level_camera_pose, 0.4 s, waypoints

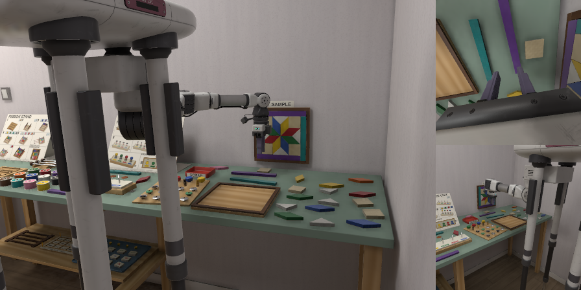R 178 353 1497, -1 100 -1, 38 2 93, 36. Base. Camera 479, -1 21 98, 100 4 0
R544588624499600499538502593036 B500500500

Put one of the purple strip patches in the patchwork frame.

R544609629499600499536501593036
